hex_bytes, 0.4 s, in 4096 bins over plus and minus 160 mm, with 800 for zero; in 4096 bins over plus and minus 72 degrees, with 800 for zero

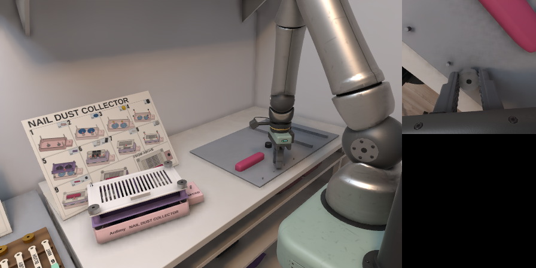R 244 461 808, 0 100 0, -1 0 100, 24. Base. Camera 492, -2 39 92, 100 5 0

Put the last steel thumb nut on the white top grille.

B446E35787F67F9620FE9800800800
